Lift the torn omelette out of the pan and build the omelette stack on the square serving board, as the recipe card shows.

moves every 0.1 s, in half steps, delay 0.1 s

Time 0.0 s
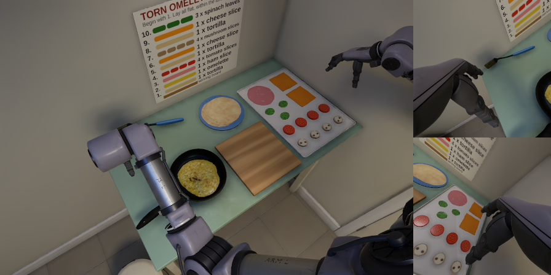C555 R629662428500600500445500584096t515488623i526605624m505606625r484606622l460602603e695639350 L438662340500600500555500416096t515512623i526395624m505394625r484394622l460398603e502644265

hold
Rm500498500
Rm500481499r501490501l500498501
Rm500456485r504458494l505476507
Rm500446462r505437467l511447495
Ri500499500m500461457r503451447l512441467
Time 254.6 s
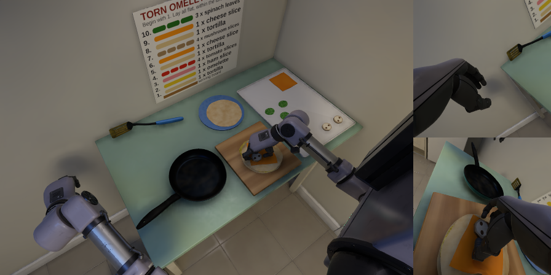C555 R549713369500600500400500494031t515515610i524578610m505544574r489540566l473537559e620666309 L400682320481595526545532416032t515477625i523430625m505430626r487430622l467429609e486652245

R511450506500508500500
R530452513500520500500
R545472520498530501500
R554486525498536501500
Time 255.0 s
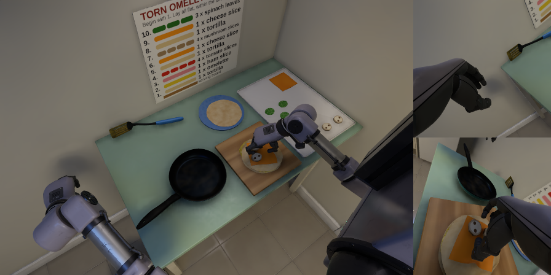C555 R553704370500600500400500504031t516515609i524578610m505544574r489540566l473537559e624665309 L399682320481595526545532416032t515477625i523430625m505430626r487430622l467429609e486652245

R557494526501538502500
R553498523501538502500
R556498524498538501500
R556498524500538500500
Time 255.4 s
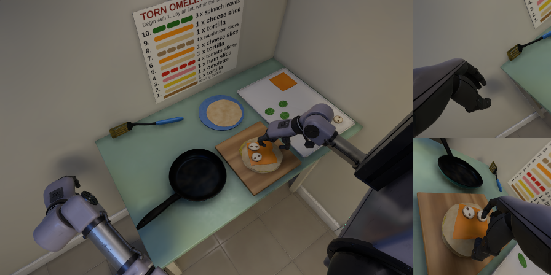C555 R565703376499600499405499532031t516515609i524578610m505544574r489540566l473537559e640661310 L400682320482595526545532416032t515477625i523430625m505430626r487430622l467429609e486652245

R557496526500538500500
R553498523500538500500
R554498525500538500500
R553498523500538500500
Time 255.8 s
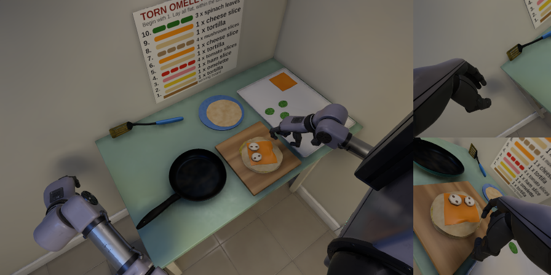C555 R577702381498600499418499557031t516515609i524578610m505544574r489540566l473537559e654655312 L400682320482595526545532416032t515477625i523430625m505430626r487430622l467429609e486652245

R556498524500538500500
R556500524501538502500
R556502524501538502500
R556504524500538500500
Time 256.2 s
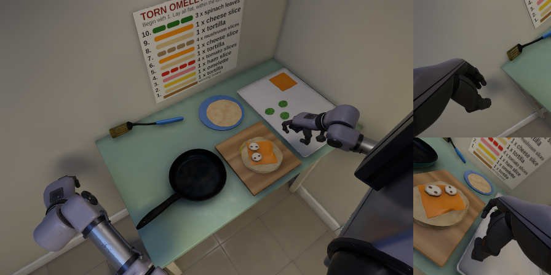C555 R588702386497600499437499578031t516515609i524578610m505544574r489540566l473537559e666648314 L400682320482595526545532416032t515477625i523430625m505430626r487430622l467429609e486652245

R554506525500538500500
R554508525500538500500
R556510524498538501500
R554512525500538500500
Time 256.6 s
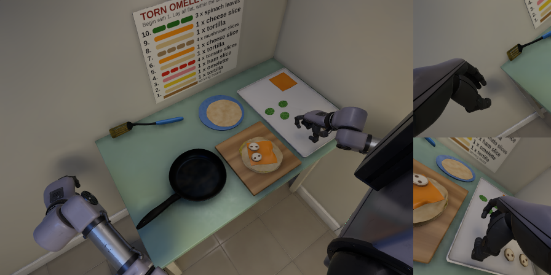C555 R600703391496600499461499592031t516515609i524578610m505544574r489540566l473537559e674640319 L400682320482595526545532416032t515477625i523430625m505430626r487430622l467429609e486652245

R557512526500538500500
R553514523500538500500
R554512525500538500500
R554514525500538500500
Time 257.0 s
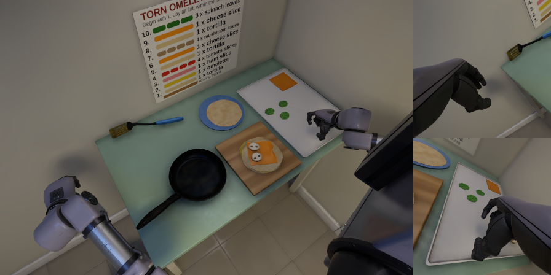C555 R613706397495600500492500600031t516515609i524578610m505544574r489540566l473537559e680633325 L400682320481595526545532416032t515477625i523430625m505430626r487430622l467429609e486652245

R556514524498538501500
R553512523498538501500
R551512524500536500500
R540510518500528500500
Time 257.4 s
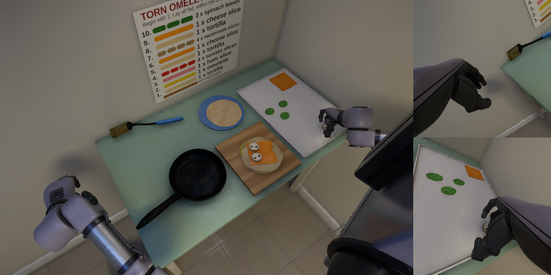C555 R624709402495600500517501599031t516515609i524578610m505544574r489540566l473537559e682630329 L400682320481595526545532416032t515477625i523430625m505430626r487430622l467429609e486652245

R529506512499520498500
R516502506
R506502504500504500500
hold
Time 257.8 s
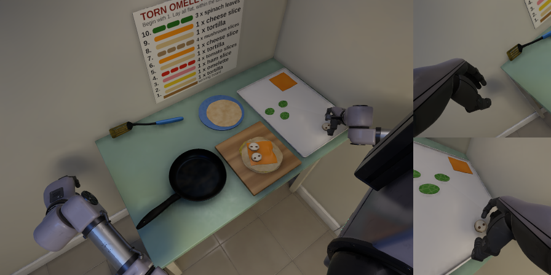C555 R629710404495600501528501596031t516515609i524578610m505544574r489540566l473537559e682628332 L400682320481595526545532416032t515477625i523430625m505430626r487430622l467429609e486652245

hold
hold
R511514511
R525528522
R530538529
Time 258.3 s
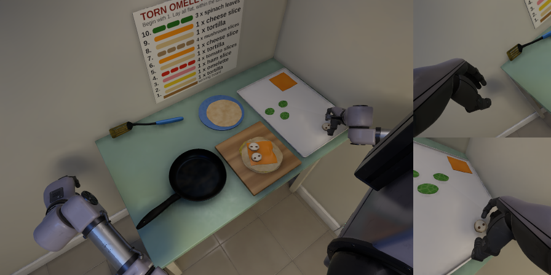C555 R631712406495600501529501596031t516515609i524578610m505544574r489540566l473537559e682629332 L400682320481595526545532416032t515477625i523430625m505430626r487430622l467429609e486652245

R527540528
R516536517502500499500
R507528510
R502520504
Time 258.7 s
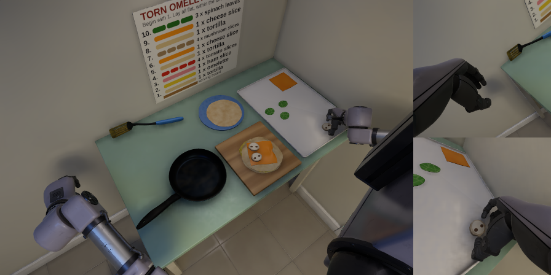C555 R635720411495600501529500596031t516515609i524578610m505544574r489540566l473537559e678634331 L400682320481595526545532416032t515477625i523430625m505430626r487430622l467429609e486652245

R500514500
R500508500
hold
hold
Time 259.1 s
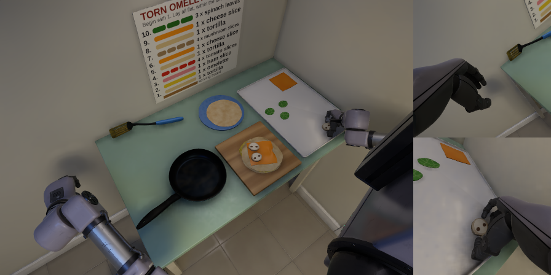C555 R636722411495600502529500596030t516515609i524577610m505544574r489540566l473537559e677636330 L400682320481595526545532416032t515477625i523430625m505430626r487430622l467429609e486652245

R499504498t500502500i500498500
Rt500505500i500495500
hold
Rt500504500i500495500
R501504497t500501500i500499500
Rt500502500i500499500m500500498r500500498l500500498
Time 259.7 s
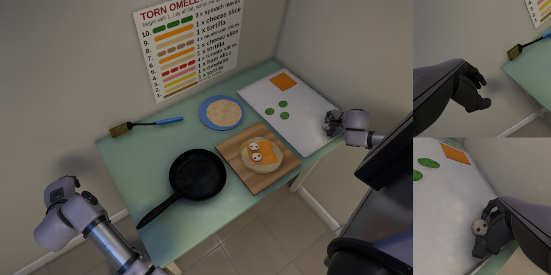C555 R635722411495600502529500596024t516519608i523572609m505544574r489540566l473537559e677636330 L400682320481595526545532416032t515477625i523430625m505430626r487430622l467429609e486652245

Ri500499500m500500497r500500497
Rt500503500i500498500m500500497r500500497l500500498
Rm500500497r500500497l500501498
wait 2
R501502497
R501500497
R502498499t500501500i500499500m500500501r500500501
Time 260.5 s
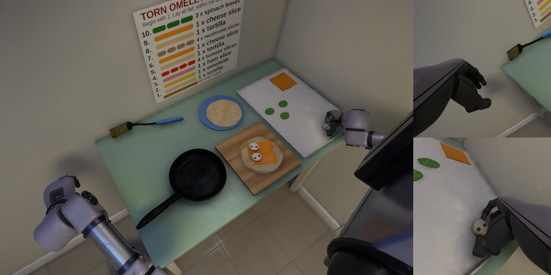C555 R635722411495600502529500596022t516521608i523571609m505544569r489540562l473538556e677636330 L400682320481595526545532416032t515477625i523430625m505430626r487430622l467429609e486652245

R500494500l500500501
R500486500
R500478500m500500501r500500501
R501464502
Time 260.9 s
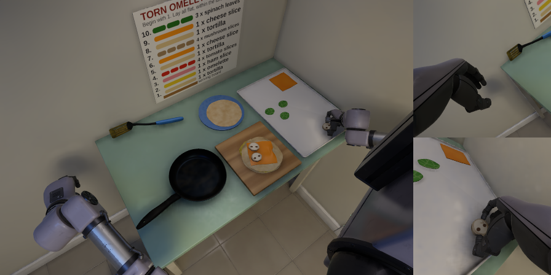C555 R635720411495600502529500596022t516521608i523572609m505544570r489540563l473538557e679633332 L400682320481595526545532416032t515477625i523430625m505430626r487430622l467429609e486652245

R500454500
R500452500m500500501
R500462500r500500501l500499501
R500478500
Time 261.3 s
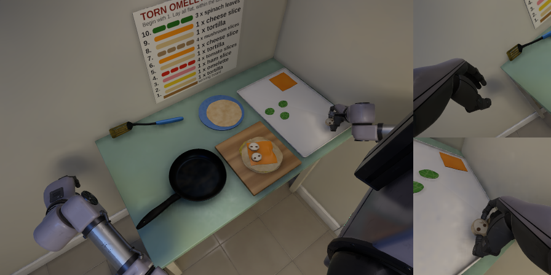C555 R636712411495600502529500596022t516521608i523572609m505544571r489540563l473538557e684624338 L400682320482595526545532416032t515477625i523430625m505430626r487430622l467429609e486652245

hold
hold
hold
hold
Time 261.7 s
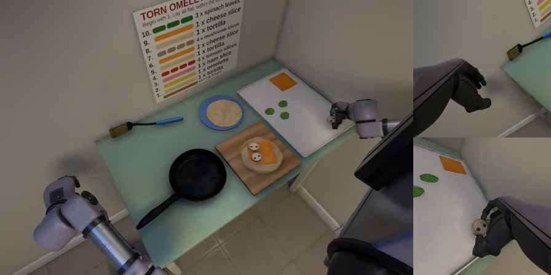C555 R635709411495600501529500596022t516521608i523572609m505544572r489540564l473538558e685619342 L400682320481595526545532416032t515477625i523430625m505430626r487430622l467429609e486652245

hold
R475494491500490500500
R448488481499480498500
R424486469499470498500
R412484466499464498500
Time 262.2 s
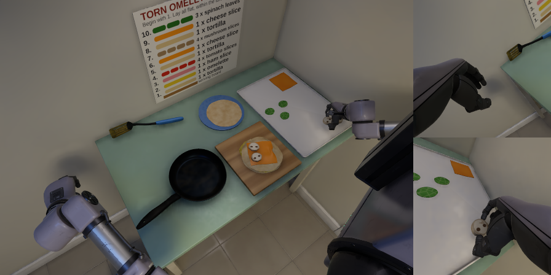C555 R628708408496600501519500598022t516521608i523572609m505544572r489540564l473538558e685622339 L400682320481595526545532416032t515477625i523430625m505430626r487430622l467429609e486652245

R404484463502460499500
R402488463502460499500
R404494463499462498500
R401498462499462498500
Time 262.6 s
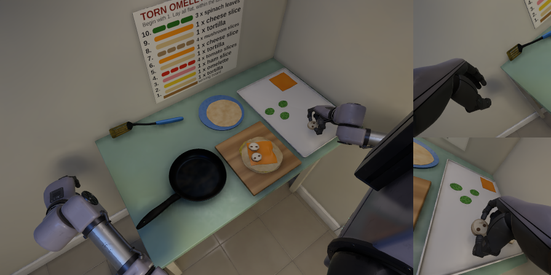C555 R608705401497600500491499600022t516521608i523571609m505544572r489540564l473538558e676637326 L400682320481595526545532416032t515477625i523430625m505430626r487430622l467429609e486652245

R402502463502460499500
R406502462502460499500
R406502462499460498500
R404502463499460498500
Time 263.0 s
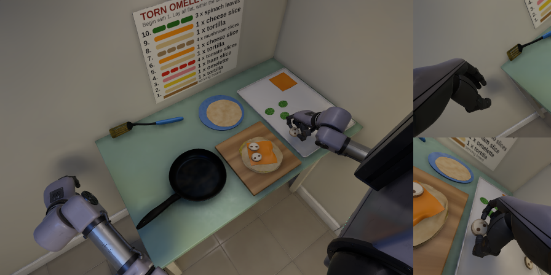C555 R588705392499600500463499593022t516521608i523571609m505544572r489540564l473538558e656654312 L400682320481595526545532416032t515477625i523430625m505430626r487430622l467429609e486652245

R405502465499460498500
R406504464500462500500
R419514467500466500500
R437524475500474500500
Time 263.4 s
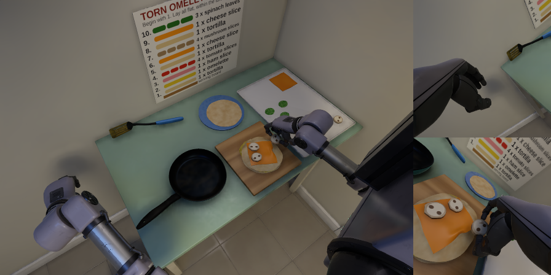C555 R567706385500600500439500579022t516521608i523571609m505544572r489540564l473538558e633662302 L399682320481595526545532416032t515477625i523430625m505430626r487430622l467429609e486652245

R466532486500486500500
R490532496500496500500
R502522499
hold
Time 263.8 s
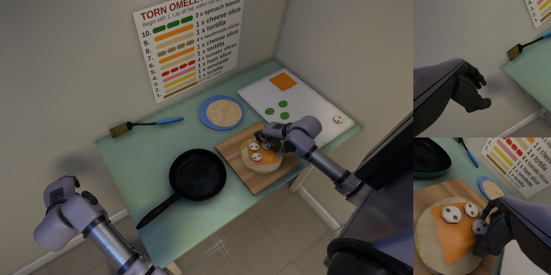C555 R561713382500600500432500573022t516521608i523571609m505544572r489540564l473538558e624664299 L400682320481595526545532416032t515477625i523430625m505430626r487430622l467429609e486652245

hold
hold
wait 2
Rt499500500i500500501
Rt499497501i500503501m500500501r500500501l500500501
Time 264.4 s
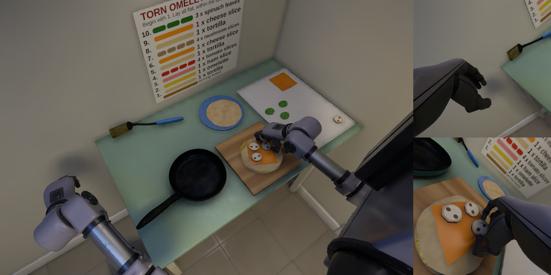C555 R561713382500600500432500573022t516521608i523572609m505544572r489540564l473538558e624664299 L400682320481595526545532416032t515477625i523430625m505430626r487430622l467429609e486652245

Rt500495501i501505501m500500502r500500502
Rt500494501i500506501m500500502l500500501
Rl500500501
Ri500502500
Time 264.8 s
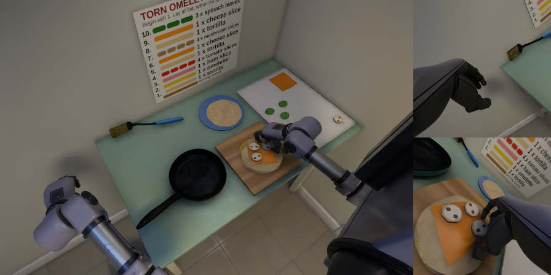C555 R561713382500600500432500573031t515515609i524578611m505544574r489540566l473537559e624664299 L400682320481595526545532416032t515477625i523430625m505430626r487430622l467429609e486652245

hold
hold
R506474504500502500500t500501499
R518450507500506500500i500499499
R545450520500518500500
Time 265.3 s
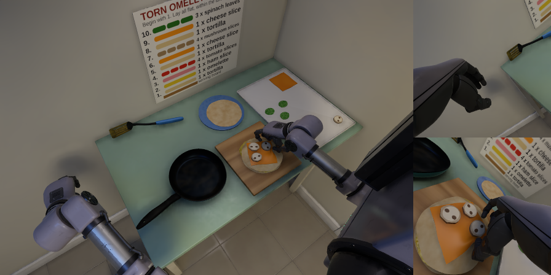C555 R562709383500600500433500574031t515515609i524578611m505544574r489540566l473538559e625664299 L400682320481595526545532416032t515477625i523430625m505430626r487430622l467429609e486652245

R573470530500530500500
R590484538499538503500
R590492538499538503500
R589494536500538500500
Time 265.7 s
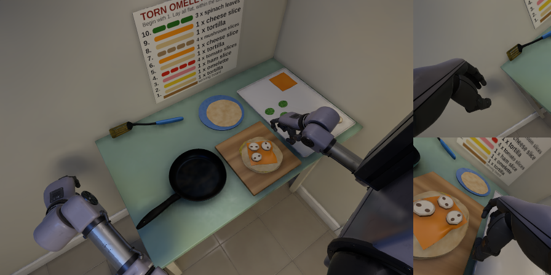C555 R578703389499600499451500587030t515515609i524577610m505544574r489540566l473538559e640661305 L400682320482595526545532416032t515477625i523430625m505430626r487430622l467429609e486652245

R587496537500538500500
R590498538501538502500
R591498540501538502500
R592502537500538500500
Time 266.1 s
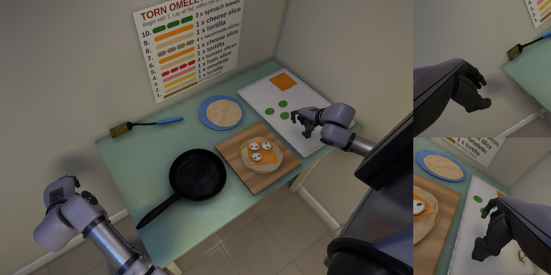C555 R597702397498600500476500597030t515515609i524577610m505544574r489540566l473538559e662651316 L400682320482595526545532416032t515477625i523430625m505430626r487430622l467429609e486652245

R592506537500540500500
R589510536501540502500
R587514537499538503500
R589518536499538503500
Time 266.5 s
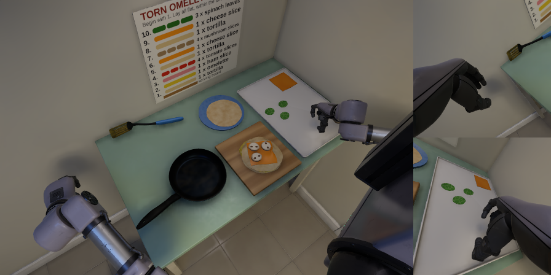C555 R616704405496600500505500600030t515515609i524577610m505544574r489540566l473538559e678634330 L400682320482595526545532416032t515477625i523430625m505430626r487430622l467429609e486652245

R590518538500538500500
R589520536500538500500
R584520534500536500500
R568514527500528500500
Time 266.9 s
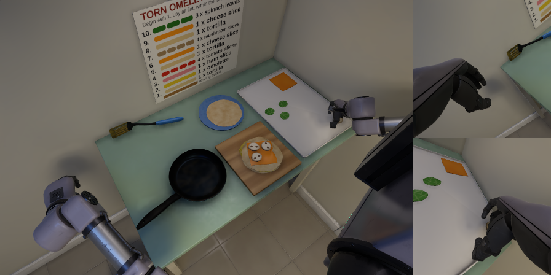C555 R635708413496600501532501595030t515515609i524577610m505544574r489540566l473538559e685620343 L400682320481595526545532416032t515477625i523430625m505430626r487430622l467429609e486652245

R545510520500520500500
R526506511500512500500
R510502502
R504500500
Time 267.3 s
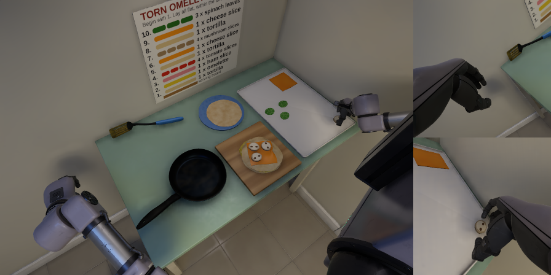C555 R644710416495600501544501590030t515515609i524577610m505544574r489540566l473538559e685615347 L400682320481595526545532416032t515477625i523430625m505430626r487430622l467429609e486652245

hold
hold
hold
R513514510500502500500
R525530518
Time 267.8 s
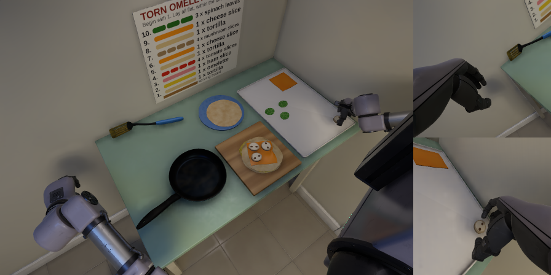C555 R644710417495600502544501590030t515515609i524577610m505544574r489540566l473538559e685616346 L400682320481595526545532416032t515477625i523430625m505430626r487430622l467429609e486652245

R528540521
R526542521
R518536516502502499500
R508528508
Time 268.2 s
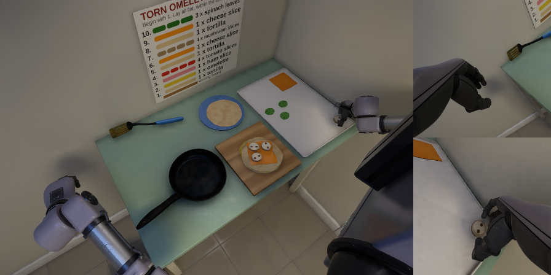C555 R650719421495600501545501589030t515515609i524577610m505544574r489540566l473538559e681626342 L400682320481595526545532416032t515477625i523430625m505430626r487430622l467429609e486652245

R501520502
R500514500
hold
R502504499i500501501
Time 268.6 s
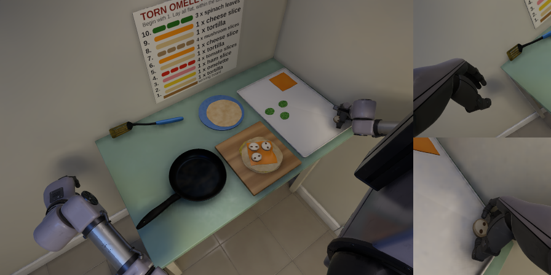C555 R651722422495600502546500589030t515515608i524577609m505544574r489540566l473538559e679630340 L400682320481595526545532416032t515477625i523430625m505430626r487430622l467429609e486652245

Rt500500501
Ri500502502
Rt500502500i500499501
Rt500505500i499495500
R501506497
Rt500505500
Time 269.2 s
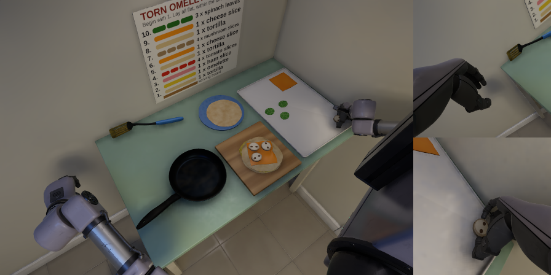C555 R651722422496600502546500589026t515518608i523574609m505544574r489540566l473538559e679630340 L400682320481595526545532416032t515477625i523430625m505430626r487430622l467429609e486652245

Rt500503500i500499500
Ri500499500m500500498r500500498l500500498
Ri500498500m500500497r500500497
Rm500500497r500500497l500500498
Rm500500497r500500498l500501498
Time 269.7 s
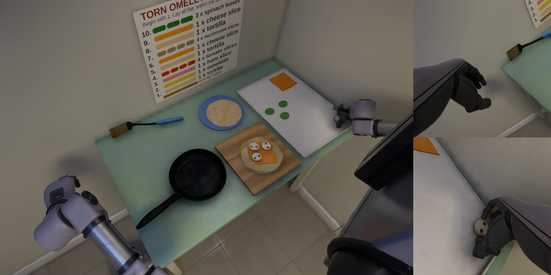C555 R651722422495600502546500589024t515519608i523573609m505544572r489540564l473538558e679630340 L400682320481595526545532416032t515477625i523430625m505430626r487430622l467429609e486652245

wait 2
R501504497r500500499
R501502497
R501498497i500499500m500500501r500501500
R501494497r500500501l500500501
R500488500
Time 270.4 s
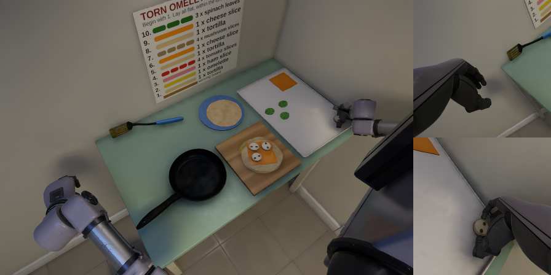C555 R651722422495600502546500589024t515519608i523573609m505544569r489541562l473538556e679630340 L400682320481595526545532416032t515477625i523430625m505430626r487430622l467429609e486652245

R501478502m500500501r500500501
R501462502m500500502r500500501
R500452500r500500501l500499501
R500452500
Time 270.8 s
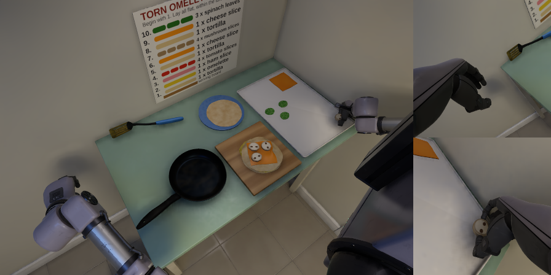C555 R651717422496600502546500589024t515520608i523573609m505544571r489541563l473538557e682624343 L400682320481595526545532416032t515477625i523430625m505430626r487430622l467429609e486652245

R500462500
R500480500
hold
R499500498
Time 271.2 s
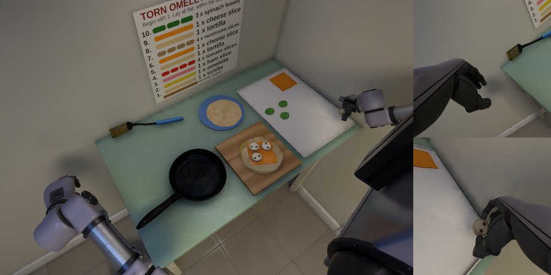C555 R651709422496600502546500589024t515520608i523573609m505544572r489541564l473538558e685608353 L400682320482595526545532416032t515477625i523430625m505430626r487430622l467429609e486652245

hold
R497498499500498500500
R480496489500490500500
R463494479500480500500
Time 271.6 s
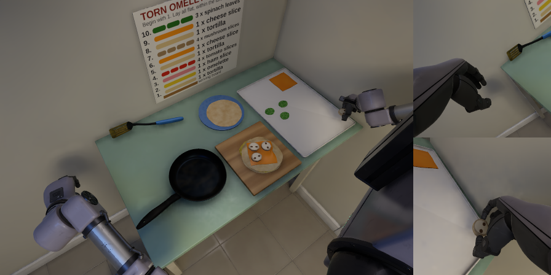C555 R651709422495600502546500589024t515520608i523573609m505544572r489541564l473538558e685608354 L400682320481595526545532416032t515477625i523430625m505430626r487430622l467429609e486652245

R445492467500472500500
R433488459500464500500
R427486457499462498500
R426486458499462498500
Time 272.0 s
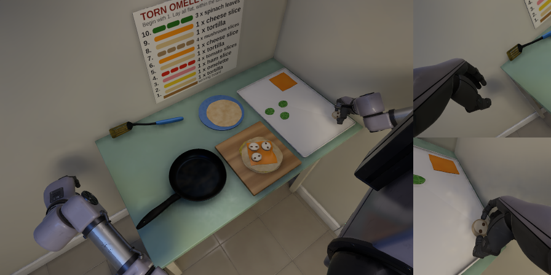C555 R640707415496600501527500596024t515520608i523573609m505544572r489541564l473538558e686608352 L400682320481595526545532416032t515477625i523430625m505430626r487430622l467429609e486652245

R423490457500462500500
R425492456500462500500
R427496455500462500500
R426498458502462499500
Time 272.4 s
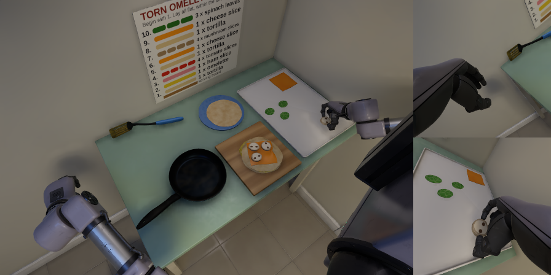C555 R622705405497600500496500600024t515520608i523573609m505544572r489541564l473538558e685621338 L400682320481595526545532416032t515477625i523430625m505430626r487430622l467429609e486652245

R423500457500462500500
R426502458500462500500
R428502459500462500500
R427502455500462500500
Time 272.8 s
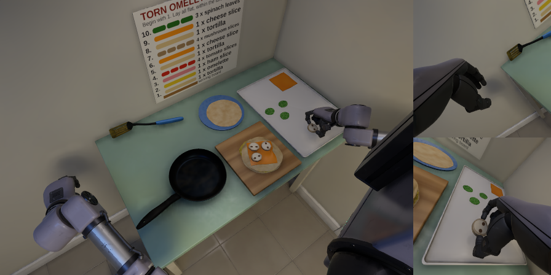C555 R608705397498600500471499596024t515520608i523573609m505544572r489541564l473538558e679634326 L400682320481595526545532416032t515477625i523430625m505430626r487430622l467429609e486652245

R427500455500462500500
R425500456500460500500
R426500458500460500500
R427502457499462498500
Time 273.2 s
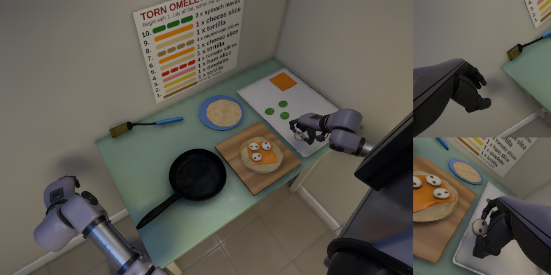C555 R590705386498600500443499582024t515520608i523573609m505544572r489541564l473538558e662650310 L400682320481595526545532416032t515477625i523430625m505430626r487430622l467429609e486652245

R427502457501462497500
R427502457500462500500
R425500456500462500500
R427502457500462500500
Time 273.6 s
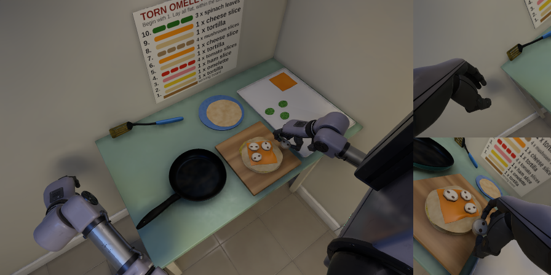C555 R574705377499600500422499563024t515520608i523573609m505544572r489541564l473538558e643659299 L400682320481595526545532416032t515477625i523430625m505430626r487430622l467429609e486652245

R439512465499468498500
R457526475499476498500
R477532486500488500500
R493532494500496500500
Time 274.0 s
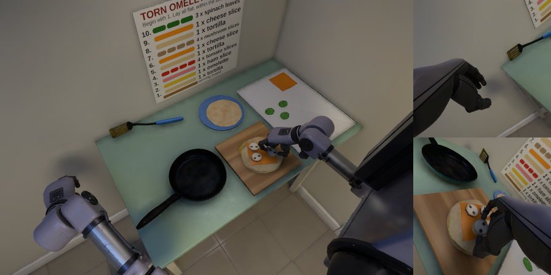C555 R563708371500600500411500546024t515520608i523573609m505544572r489541564l473538558e631661295 L400682320481595526545532416032t515477625i523430625m505430626r487430622l467429609e486652245

R500520500
hold
R500500500
hold
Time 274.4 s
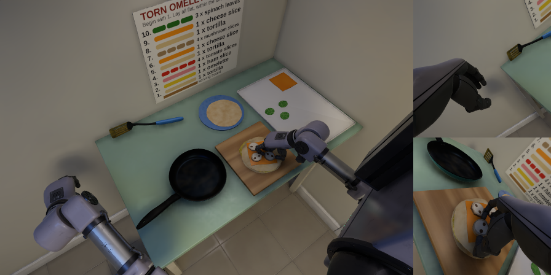C555 R562712370500600500411500545024t515520608i523573609m505544572r489541564l473538558e630661295 L400682320481595526545532416032t515477625i523430625m505430626r487430622l467429609e486652245

Rr500500501
Rt500499500i500501500m500500501
Rt500497501i500503501m500500502r500500502l500500501
Rt500495501i500505501l500500502
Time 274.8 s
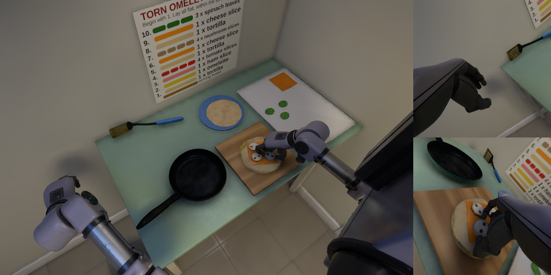C555 R562712370500600500411500545024t515519608i523573609m505544572r489541564l473538558e630661295 L400682320481595526545532416032t515477625i523430625m505430626r487430622l467429609e486652245

Ri500504501
hold
hold
hold
